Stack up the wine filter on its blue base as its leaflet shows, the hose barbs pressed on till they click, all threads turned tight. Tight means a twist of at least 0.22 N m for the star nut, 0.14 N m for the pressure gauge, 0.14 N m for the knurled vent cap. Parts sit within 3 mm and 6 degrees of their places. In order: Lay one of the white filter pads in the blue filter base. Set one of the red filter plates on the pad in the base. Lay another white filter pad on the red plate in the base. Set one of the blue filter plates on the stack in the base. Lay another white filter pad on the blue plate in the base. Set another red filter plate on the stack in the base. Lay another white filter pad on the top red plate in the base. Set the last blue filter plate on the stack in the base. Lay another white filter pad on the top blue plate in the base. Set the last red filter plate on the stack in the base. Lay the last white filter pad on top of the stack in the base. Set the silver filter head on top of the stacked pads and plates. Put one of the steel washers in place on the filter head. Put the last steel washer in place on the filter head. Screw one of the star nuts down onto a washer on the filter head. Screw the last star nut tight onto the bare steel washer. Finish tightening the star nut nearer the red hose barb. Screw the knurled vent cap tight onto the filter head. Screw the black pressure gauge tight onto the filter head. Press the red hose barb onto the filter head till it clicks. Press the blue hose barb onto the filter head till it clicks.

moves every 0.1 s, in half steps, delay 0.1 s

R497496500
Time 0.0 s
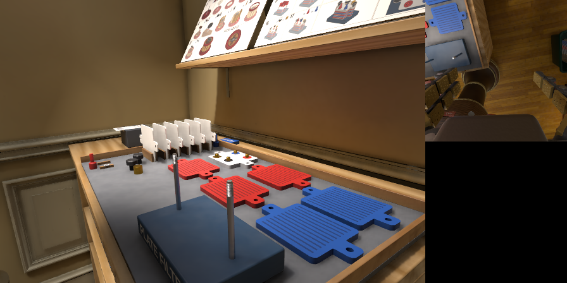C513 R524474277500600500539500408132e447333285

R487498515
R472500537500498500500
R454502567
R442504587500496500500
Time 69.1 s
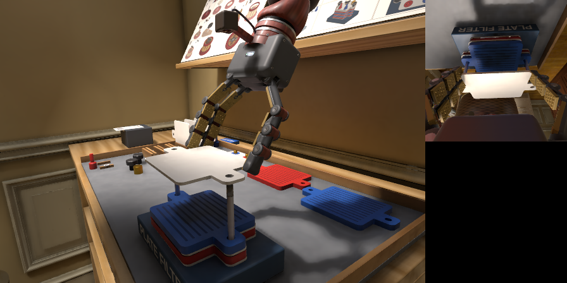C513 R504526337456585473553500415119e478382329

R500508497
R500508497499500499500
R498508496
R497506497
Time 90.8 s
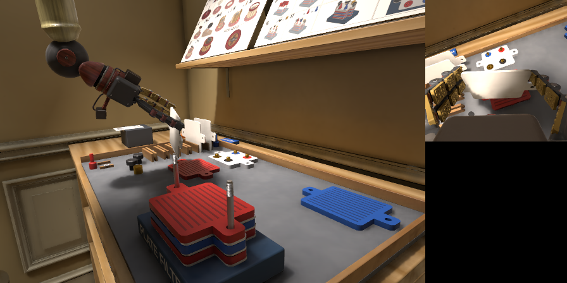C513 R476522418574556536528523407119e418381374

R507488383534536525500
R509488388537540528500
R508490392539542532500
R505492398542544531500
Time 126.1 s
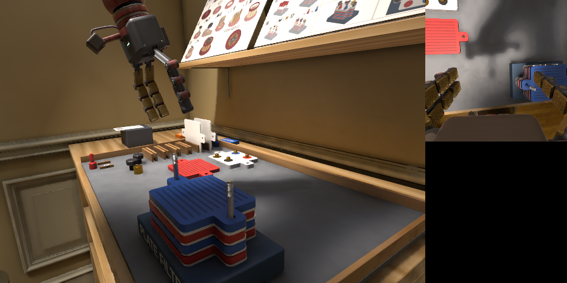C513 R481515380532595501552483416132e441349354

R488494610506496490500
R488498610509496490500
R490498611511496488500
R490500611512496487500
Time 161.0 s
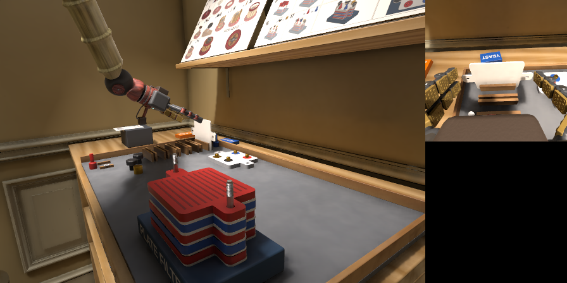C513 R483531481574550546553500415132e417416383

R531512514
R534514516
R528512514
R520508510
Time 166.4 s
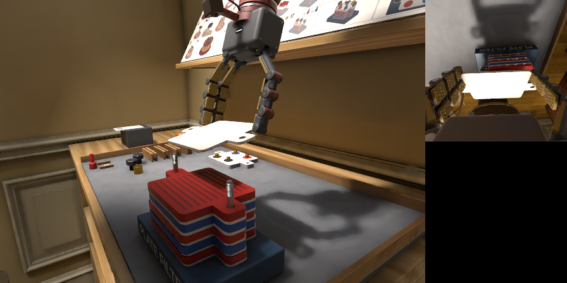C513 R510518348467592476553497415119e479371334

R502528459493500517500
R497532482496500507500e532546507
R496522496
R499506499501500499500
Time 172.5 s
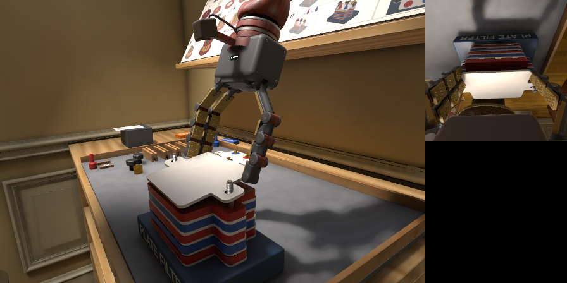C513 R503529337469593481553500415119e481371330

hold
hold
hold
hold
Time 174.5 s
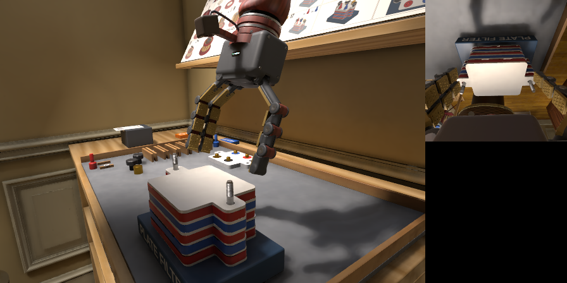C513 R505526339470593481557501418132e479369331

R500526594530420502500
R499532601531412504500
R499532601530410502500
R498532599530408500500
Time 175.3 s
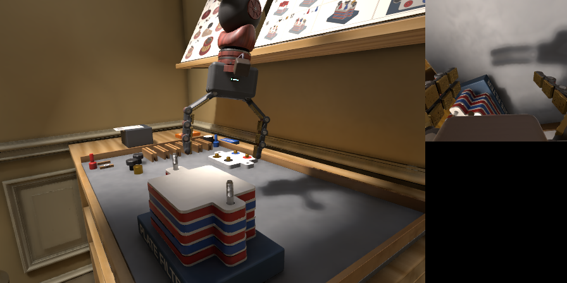C513 R506538380487599491594516532132e472380353

R499518603519404493500
R498516602518404492500
R501510602515404489500
R499508601513404488500
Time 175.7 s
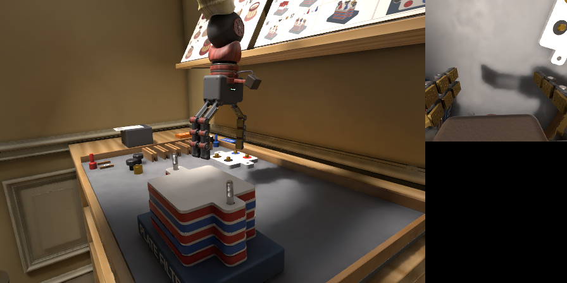C513 R506542402496600496552506585132e466387363

R498504602511406488500
R499504601508406485500
R500502594506412484500
R499502582505422486500
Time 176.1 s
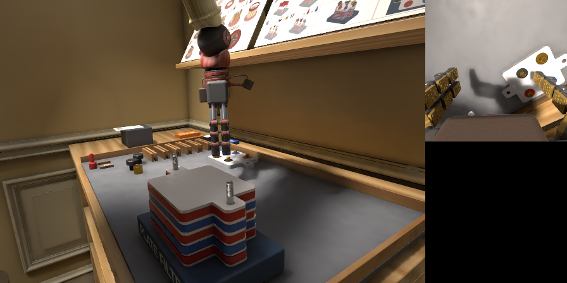C513 R507544423506600502486499599132e460393371

R498498562502440489500
R498496544502458491500
R498496520502478494500
hold
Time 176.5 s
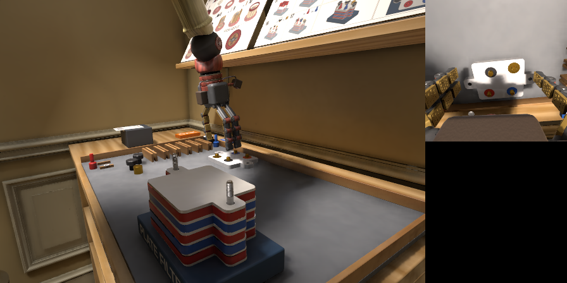C513 R507545435511599506451500587132e458396375

hold
R500496497
R500500497
R500520497
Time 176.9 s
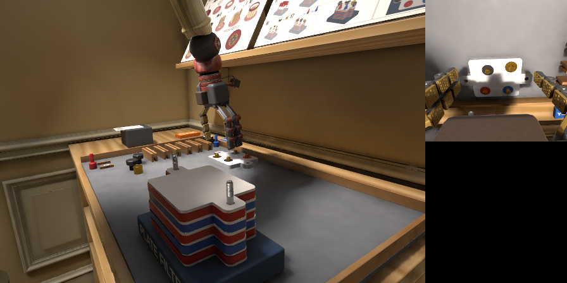C513 R507544436512599507448500586132e458396375

R500538494
R500544494
R503534497
R500528494
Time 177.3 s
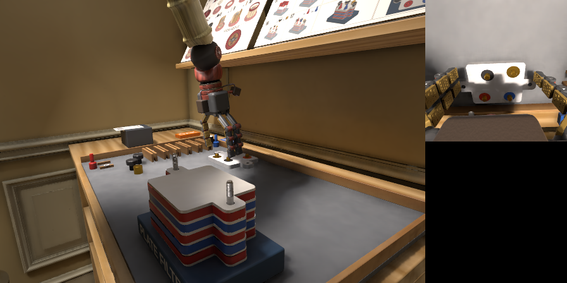C513 R507552436512599507448500586132e459403376

R498524496
R497514497
R499502499
hold
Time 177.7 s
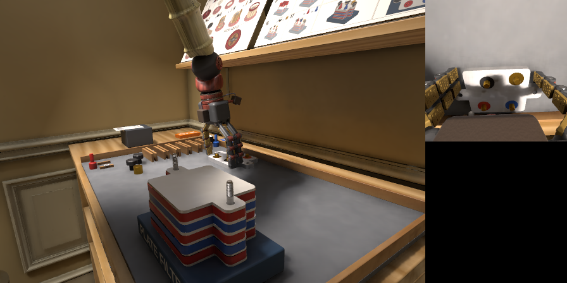C513 R507557436512599507448500586132e459406377

R500494497500500500478
hold
R500496497
hold
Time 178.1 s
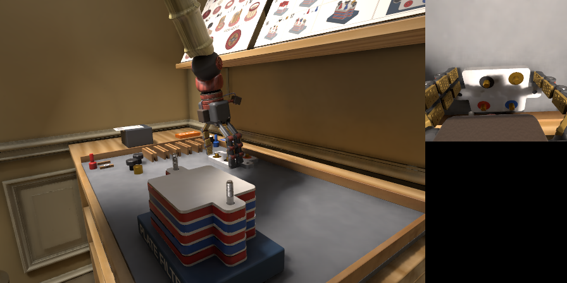C513 R507557436512599507448500586132e459406377

hold
hold
hold
hold
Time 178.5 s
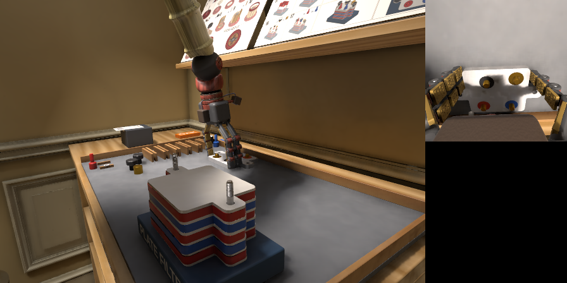C513 R507557436512599507448500586120e459406377

hold
hold
hold
hold
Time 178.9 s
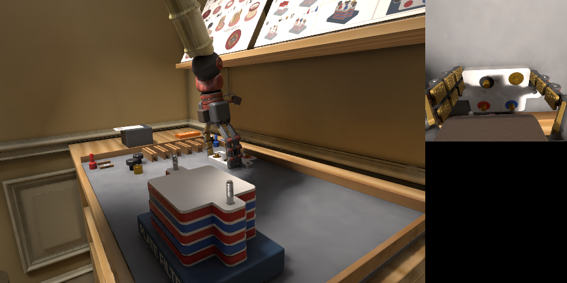C513 R507557436512599507448500586119e459406377

R497478497
R498458496501504501500
R501448490503526503500
R501450477503552505500
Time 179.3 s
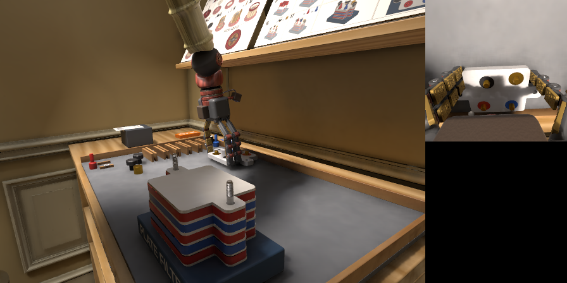C513 R507553435511599507451500587119e459404376

R501460469503566508500
R501460469503570508500
R501462469502570507500
R499464465502570507500
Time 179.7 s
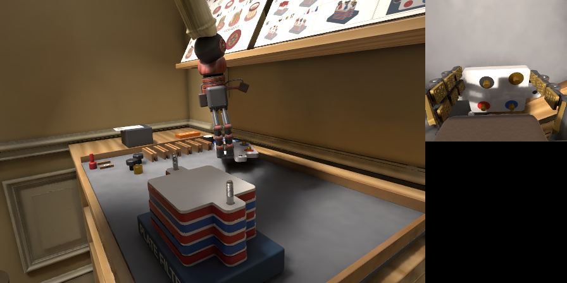C513 R507545429507600504503496600119e460395372

R500464460502570507500
R500462457500570506500
R500462455499570504500
R501464453498570506500
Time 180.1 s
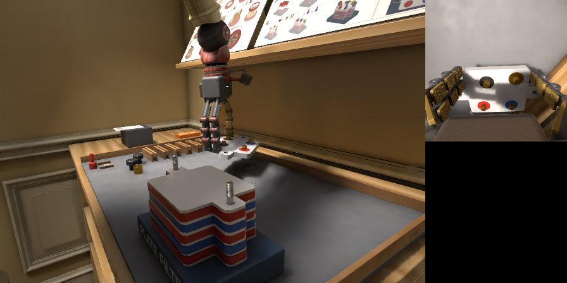C513 R507539422504600502546496589119e461389369

R501464448498572506500
R501464445498572506500
R502464440496570504500
R502466438496570504500
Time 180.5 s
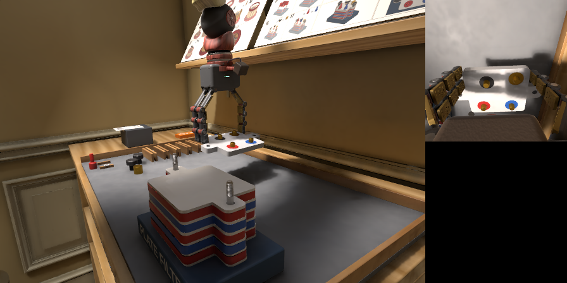C513 R508533411500600500584500554119e462382363

R500466433495570503500
R501464429495570503500
R502464422492570503500
R503466415492570503500
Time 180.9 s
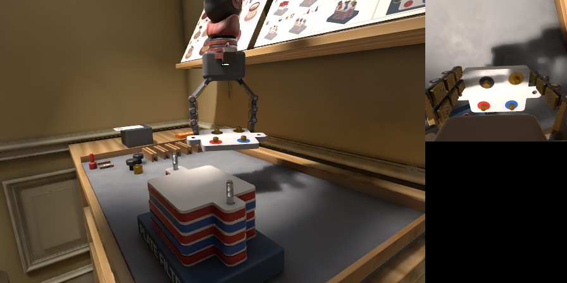C513 R508527398497600499600503506119e464374356

R503468406492570503500
R502468401490570502500
R503470391489568504500
R503474385489564504500
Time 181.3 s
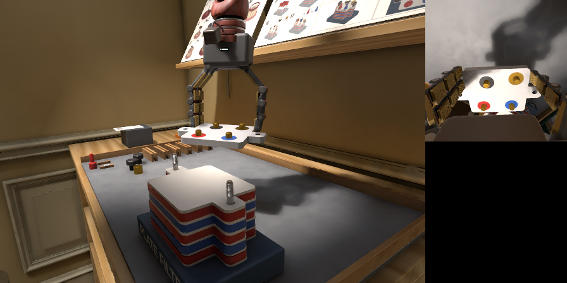C513 R509522379493600496590504457119e466367346

R504478381490556502500
R506482382492550501500
R503490385492542501500
R502498392492534501500
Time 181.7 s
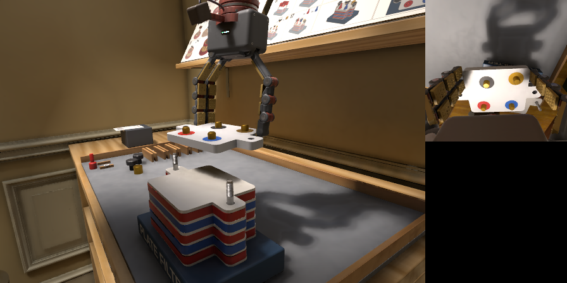C513 R509519355490599495566503425119e468360333

R502506419493524502500
R500514449496514502500
R501510477496506502500
R499502492
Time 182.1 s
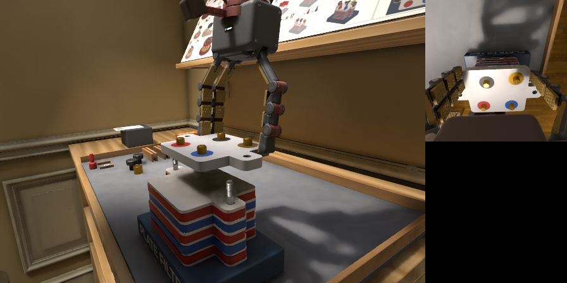C513 R509521340488599494553501415119e472360325

hold
hold
R485496490e496508496
R475500483
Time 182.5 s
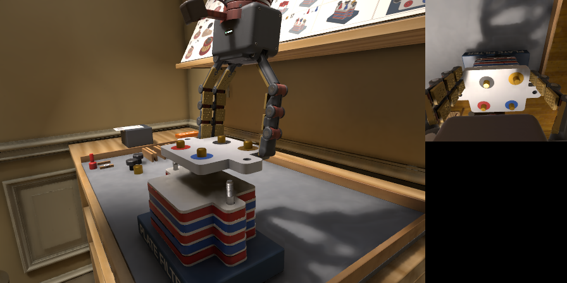C513 R509522340488599493553500415119e471360324

R470502479500500500500
R476494484
R485496490
hold
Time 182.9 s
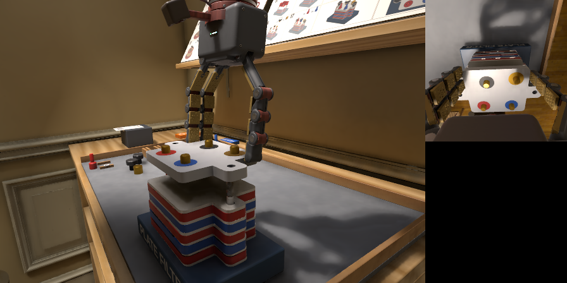C513 R504523337489599493553500415119e469360323

hold
hold
R497496497
R497498497501500501500
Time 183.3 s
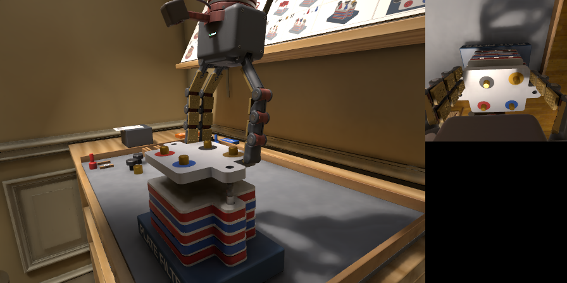C513 R504523337489599493553500415119e470360323

R497502497
R500504497
R500506497
R500506497
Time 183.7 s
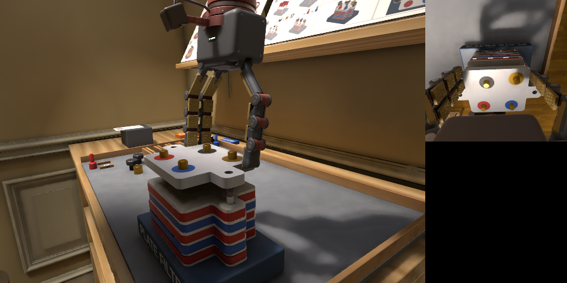C513 R504524337489599494553501415119e470361323

R497506497
R499504499
R500502497
R500504497
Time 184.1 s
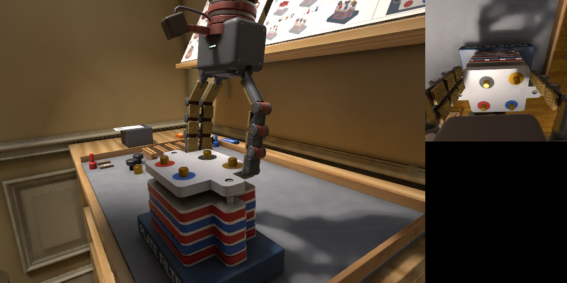C513 R504527337489599493553500415119e472363324

R498504496
R497504497
R499504499
hold
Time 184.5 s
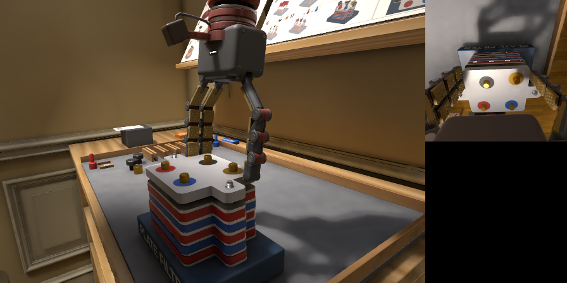C513 R504528337489599494553501415119e472364324

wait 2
R498494496
hold
R500500497
R500502497
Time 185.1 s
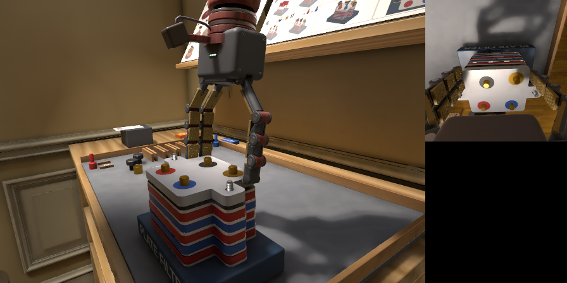C513 R504529337489599494553501415119e473365324

R499502499
hold
hold
hold
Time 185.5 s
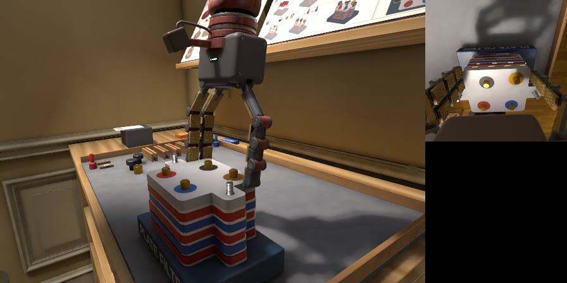C513 R504530337489599493553500415119e473366325

R498496496500500500513
hold
hold
hold
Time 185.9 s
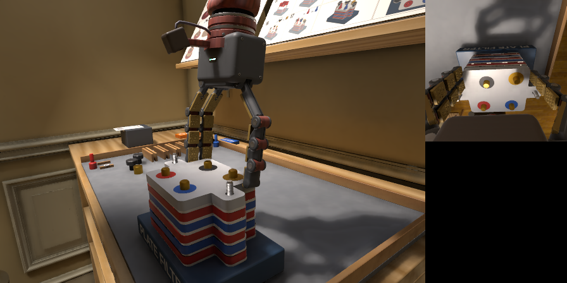C513 R504530337489599493553500415120e473365324

hold
hold
hold
hold
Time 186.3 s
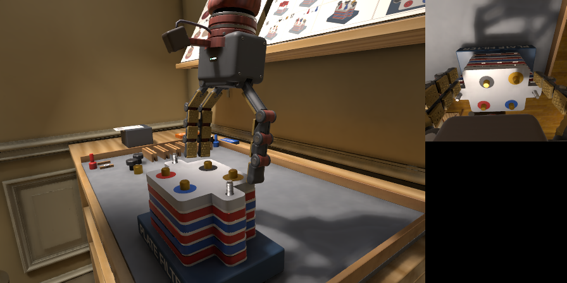C513 R504530337489599493553500415132e473365325

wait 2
R502474504500500500460
R501454514500498500460
R480448538503490500460
R448464558503482500500
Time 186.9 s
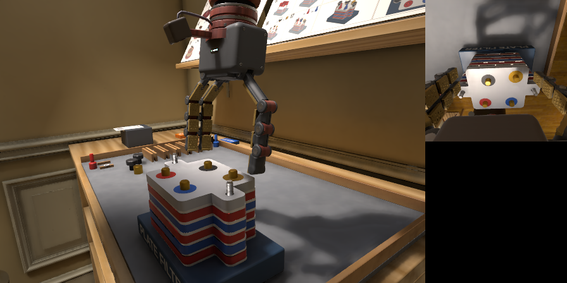C513 R504525339489599493554500416131e469361325

R428478575503476500460
R423488581504472501460
R421496583506470502460
R421502583506466502460
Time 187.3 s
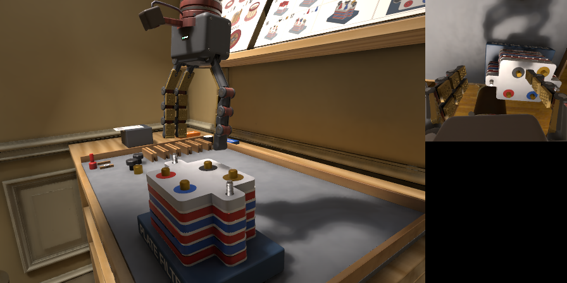C513 R490521356490599493568502427100e459357336

R421506583506462502460
R421508583506458502460
R421510583507454504460
R421514583507450504468
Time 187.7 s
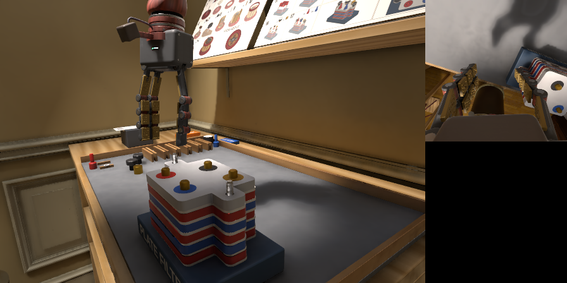C513 R475523373491599493585504448063e449359348

R423516581509446502500
R423518581509440502500
R423520581509434502500
R423522581509428502500
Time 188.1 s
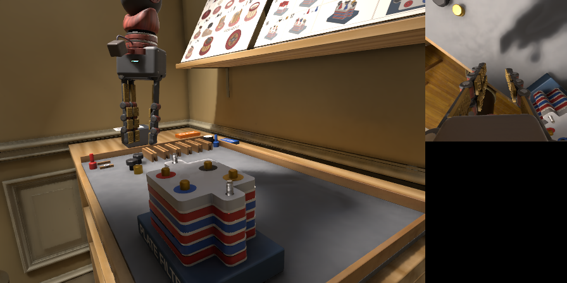C513 R461526389492600494598507480036e442362357

R424526583510422504500
R424526583510416504500
R427528577509412502500
R429526574510410501500
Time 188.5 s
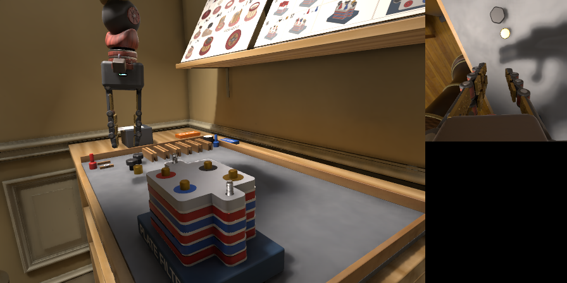C513 R446532407494600495594508533036e431368368

R435526568509408502500
R440526562507408501500
R448524556507408501500
R451524553507408501500
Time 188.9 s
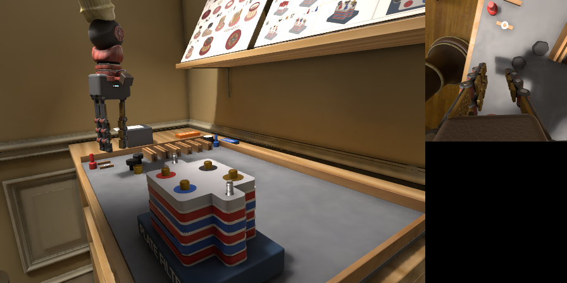C513 R431538423496600496548505588036e419377378

R456522547507408501500
R459520541506410500500
R464518535507414498500
R469516532504420498500
